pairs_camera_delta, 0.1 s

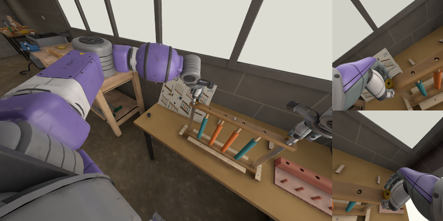R 458 104 403, 0 73 69, 85 -37 39, 31, tips 14 24 124, 24 70 125, 6 70 126, -10 40 65. L 151 -54 566, 0 72 69, -55 58 -60, 31, tips 15 -24 124, 24 -69 125, 6 -70 125, -10 -40 64. Base. Head 37 44. Camera 665, 0 -72 -70

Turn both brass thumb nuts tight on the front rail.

R: position x=+1 y=+0 z=+0 rotation rx=+0.5 ry=-18.3 rz=-17.0 grip=+1 thumb thumb_x=+0 thumb_y=+0 thumb_z=+0 index index_x=+0 index_y=+1 index_z=+0 middle middle_x=+0 middle_y=+0 middle_z=+0 ring ring_x=+0 ring_y=+0 ring_z=+1 | L: position x=+1 y=-2 z=+0 rotation rx=+0.5 ry=-18.3 rz=-17.8 grip=-1 thumb thumb_x=+0 thumb_y=+0 thumb_z=+0 index index_x=+0 index_y=+0 index_z=+0 middle middle_x=+0 middle_y=+0 middle_z=+0 ring ring_x=+0 ring_y=+0 ring_z=+2 | base forward=+0 left=+0 turn_left=+0.0
